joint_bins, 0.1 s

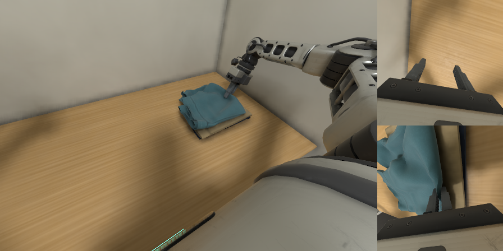R joints 87 68 -97 64 -62 83 -6, 465 -446 62, 2 41 -91, -2 -91 -41, 8. L joints 110 41 -95 72 -87 107 -149, 523 305 241, -1 17 -98, 1 -98 -17, 69. Torso joints 351. Base. Head -29 49. Camera 109 -37 421, 58 -32 -75, -48 -88 0

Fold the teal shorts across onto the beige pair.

128 128 128 128 128 128 128 14 128 128 128 128 128 128 128 159 128 128 128 128 128 128
